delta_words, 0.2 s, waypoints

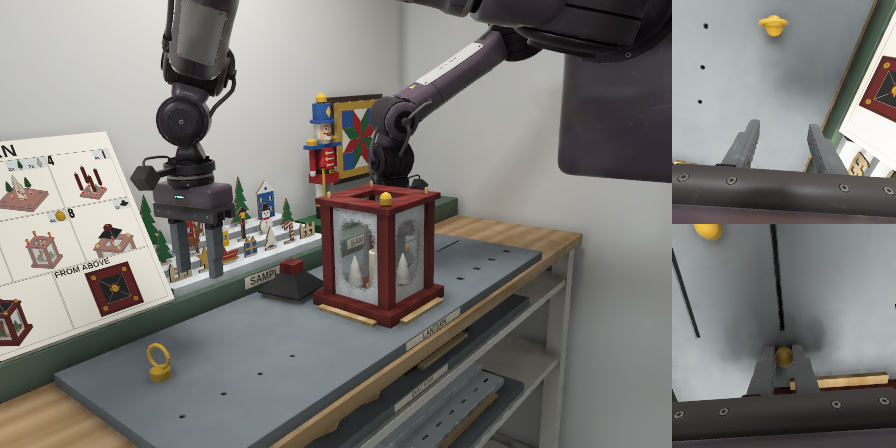R 99 358 1024, 0 100 -1, 77 -1 -64, 17. L -205 258 761, 0 100 0, -87 0 50, 52. Base. Camera 391, -1 26 97, 100 3 0

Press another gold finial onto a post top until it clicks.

R right 0 close 17 L right 0 B500500500
